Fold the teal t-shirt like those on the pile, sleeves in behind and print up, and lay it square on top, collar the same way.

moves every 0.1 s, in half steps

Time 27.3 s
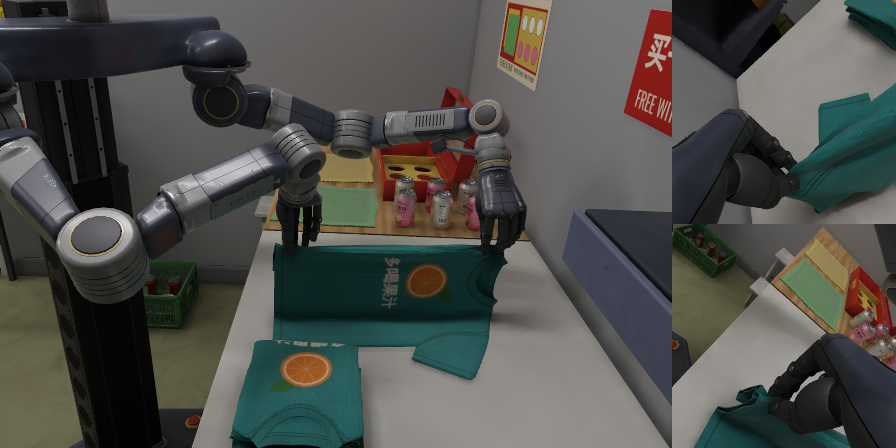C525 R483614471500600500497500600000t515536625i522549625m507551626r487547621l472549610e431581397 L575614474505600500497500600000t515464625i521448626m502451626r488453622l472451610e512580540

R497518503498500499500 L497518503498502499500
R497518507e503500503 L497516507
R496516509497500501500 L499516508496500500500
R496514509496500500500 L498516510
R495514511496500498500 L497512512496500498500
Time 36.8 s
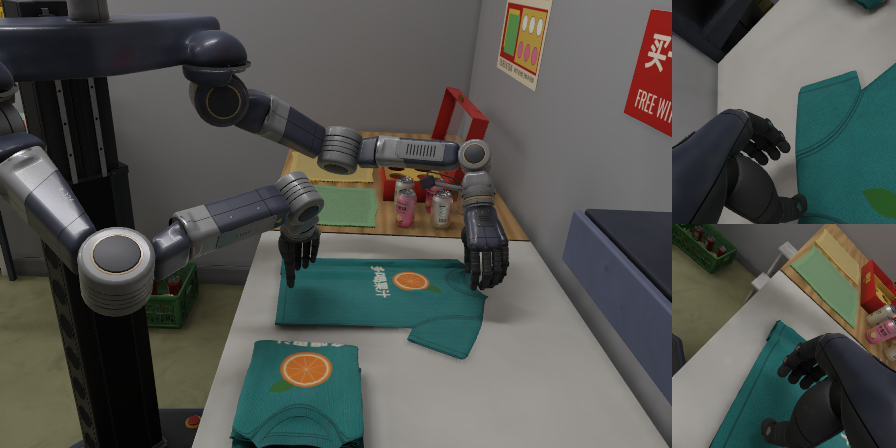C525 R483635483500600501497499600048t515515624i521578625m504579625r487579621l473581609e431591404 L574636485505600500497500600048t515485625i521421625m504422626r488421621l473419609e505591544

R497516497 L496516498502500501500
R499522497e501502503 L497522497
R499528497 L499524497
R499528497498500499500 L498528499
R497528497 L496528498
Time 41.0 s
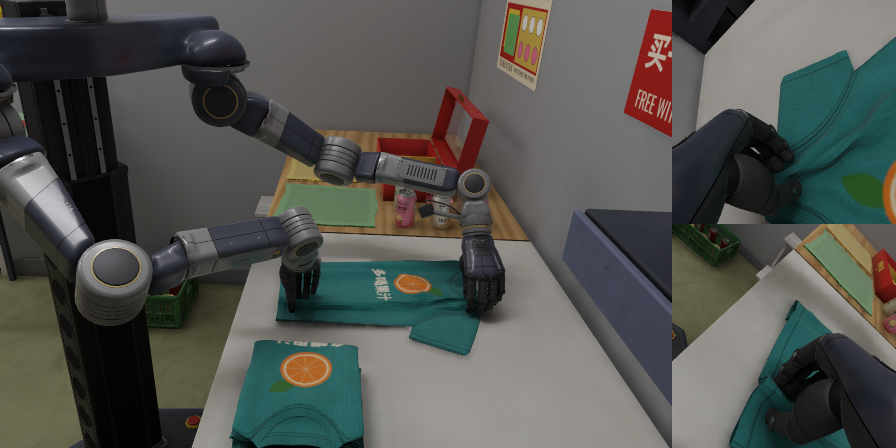C525 R484651481500600500497500600021t515527625i521564625m504562625r488561622l472565610e429597407 L574650484504600500497500600016t515469625i521436626m504439625r488439621l472438609e505596539

Rt500506500i500496500m500495500r500495500l500494500 Lt500493500i500506500m500505500r500505500l500505500
Rt501507500i500496500m500495500r500495500l500494500 L497504503t500493499i500506500m500505500r500505500l500505500
Rt501507499i500495500m500495500r500495500l500494500 Lt500493499i500506500m500506500r500505500l500505500
Rt501507499i500495500m500495500r500495500l500494500 L497506503t500493499i500506499m500506499r500505500l500505500
Rt500507500i500495500m500495500r500495500l501494500 Li500507499m500506499r500505500l500506500
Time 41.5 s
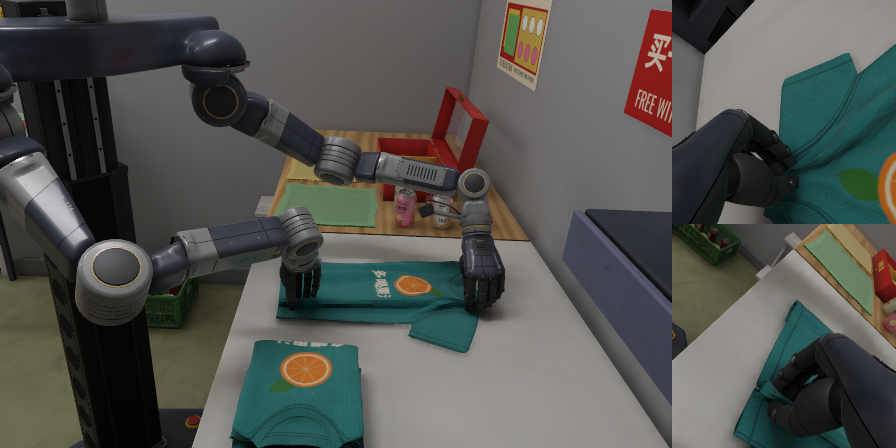C525 R484651481500600500497500600007t515534625i521557625m504555626r487553622l472555610e429597407 L574650484504600500497500600002t515462625i521444626m504446626r488447622l472446609e504596539

Ri500495500m500495500r500495500l501494500 Lt500493499i500507499m500506499r500505500l501505500
Rt500506500i500495500m500494500r500496500 Lt500497499i500502499m500507499r500505500
Rt500503499i500494499m500494499 Lt501492498i499504499m500503499r500503500
Ri500493498m500498499 Lt502476491i499512495m501507496
Rt501517495i500492497m500495497 Lt505462482i498520491m501510494
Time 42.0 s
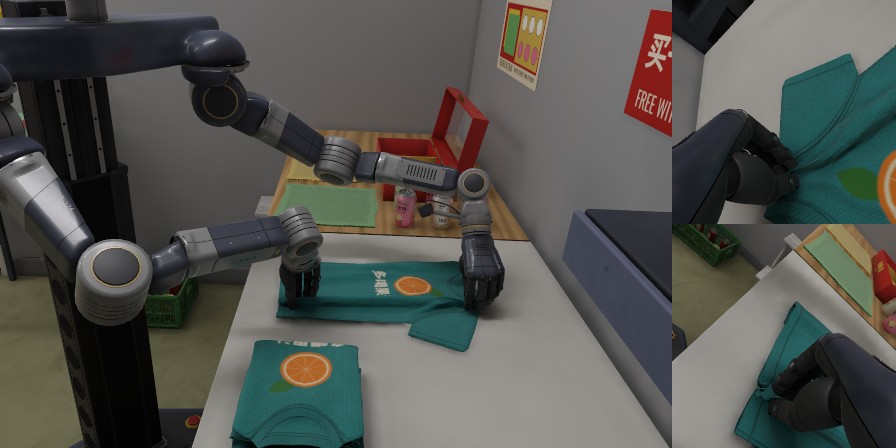C525 R484650481500600500497500600001t515535626i521552626m504550626r487548622l473549610e429597407 L574650484504600500497500600000t515462626i521446626m504448627r487453622l473451609e504596539

R497504497t503532487i499485493m501492495 Lt506456475i498524488m501513492
Rt506544477i498479489m501488493
Rt506544476i496477489m501486493
Ri495478489 L497504501
Ri497477488 Lm503513493
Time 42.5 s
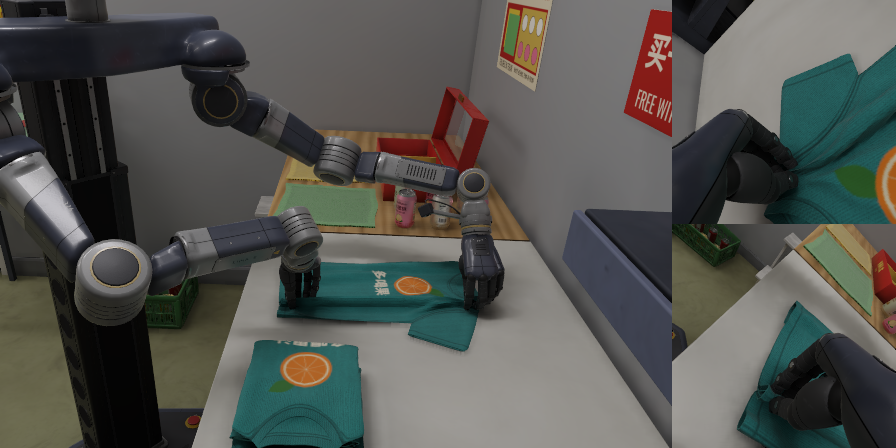C525 R484650481500600500497500600000t515538625i522553626m504552627r487548622l473549610e429597406 L574650484504600501497500600000t515461625i521446626m502448626r487453622l473451609e504596539

R498506499i497476488 Li498525488
Rt506544475
L497506501
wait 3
R497502501 L499502502
R497498503 L498498504
R496490505499500502500m501485492 L500492506
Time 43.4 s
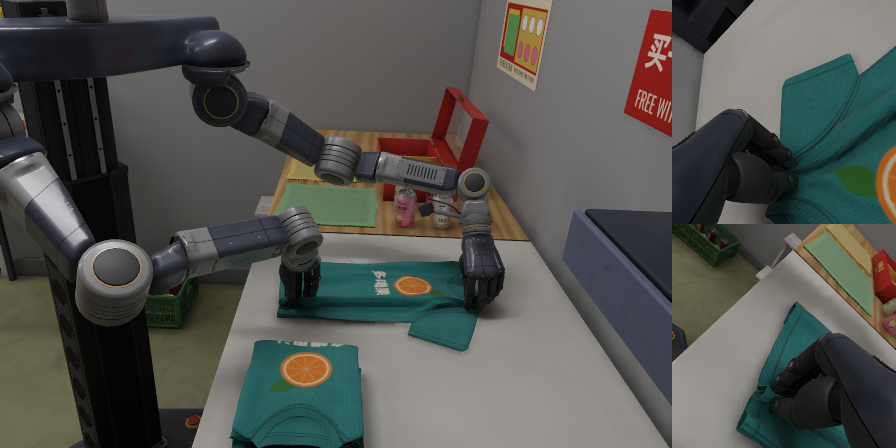C525 R484650481500600500497500600000t515538625i522553626m504552627r487548622l473549610e429597407 L574650485504600501497499600000t515461625i521446626m503448626r487453622l473451609e504596539

R497484507 L499484508
R496478509 L498476510499500497500
R495474513 L497472512
R496472516 L496470514
R496470516 L498470514
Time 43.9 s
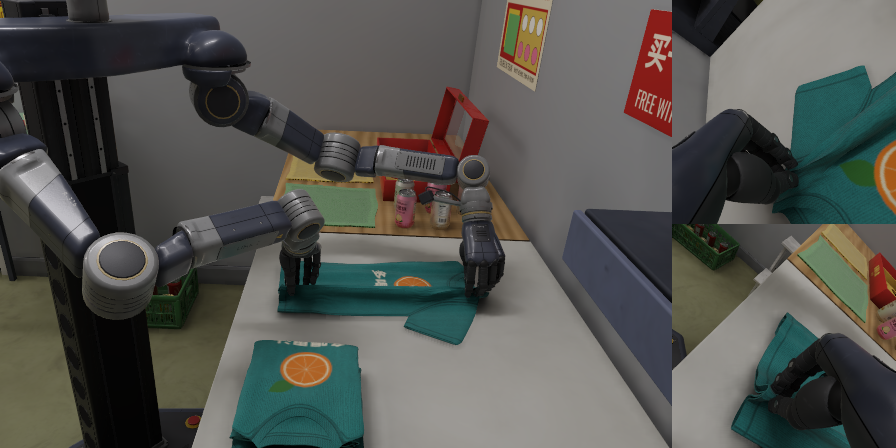C525 R483644485500600500497500600000t516538625i522553626m507552627r487548622l473549610e431595407 L575644488505600500497500600000t515460625i521446626m503448626r487453622l473451609e504595542

R497470518 L498470516
R496470520 L496468520
R495468522 L497468523
R496468524 L497468523
R496472524e517480511 L496470524
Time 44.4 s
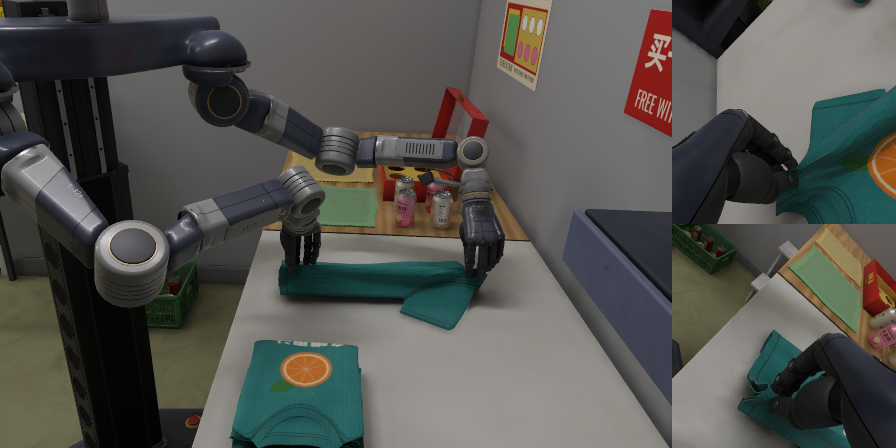C525 R483635491500600500497500600000t516538625i522553626m507552627r487548622l473549610e434591410 L575635494505600500497500600000t515460625i521446626m503448626r487453622l473451609e504592546

R497472523 L496470524
R496472524 L496470524
R496470524 L496470524e500484515
R496472526 L496470524e500482515
R496472526 L496470526
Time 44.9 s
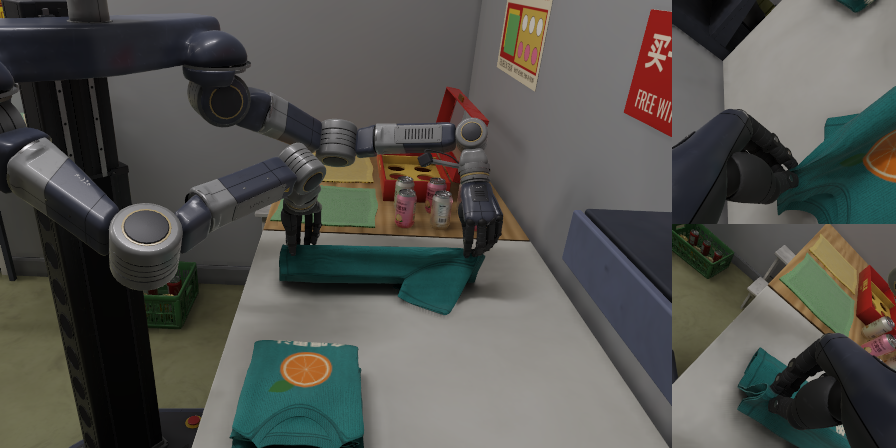C525 R483628498500600499497500600000t516538625i522553626m507552627r487548622l473549610e438586413 L574628501505600500497500600000t515460625i521446626m503448626r487453622l473451609e503589550

R496472526 L496472526
R495474528 L497472529
R497474529 L497472529
R497476529 L497476529
R497478529 L497478529
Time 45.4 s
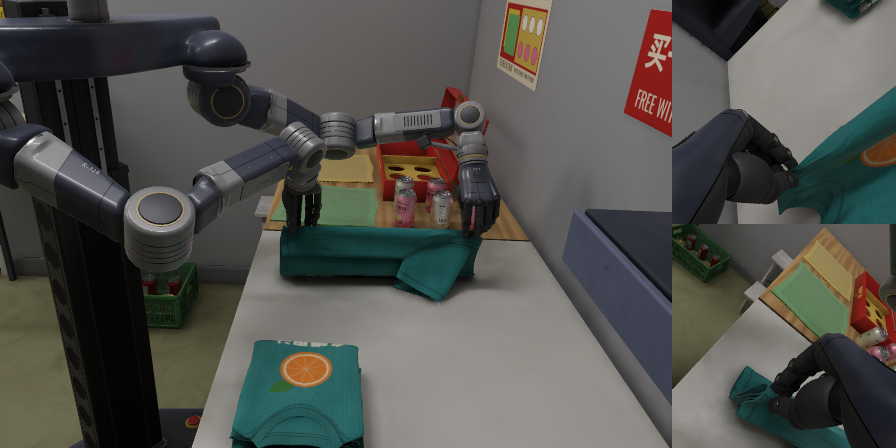C525 R483621506499600499497501600000t516538625i522553626m507552627r487548622l473549610e441582419 L574621509505600500497500600000t515460625i521446626m503448626r487453622l473451609e503586554

R497478529 L497476529
R494478530 L497478529
R494480530 L496480531
R496482531 L496480531
R496484531 L496480531
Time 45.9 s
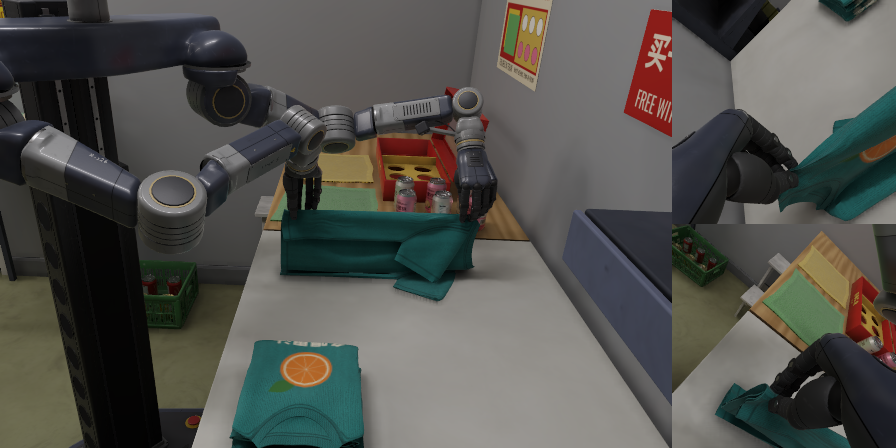C525 R482616514499600499497501600000t516538625i522553626m507552627r487548622l473549610e444579425 L574615517505600500497500600000t515460625i521446626m503448626r487453622l473451609e502583557

R496486531e509482525 L496484531
R496488531 L496488531
R496490531 L496490531
R497492529 L495492528
R496494524 L496494524
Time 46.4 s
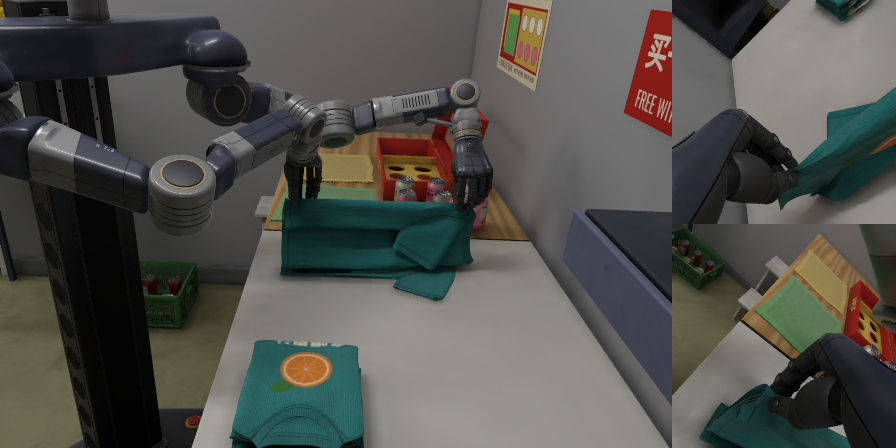C525 R482613523499600499497501600000t516538625i522553626m507552627r487548622l473549610e446575432 L574613526505600500497500600000t515460625i521446626m503448626r487453622l473451609e501580559

R496496520 L496494520
R496496516 L496496516
R495498511 L495496511
hold
L497498501
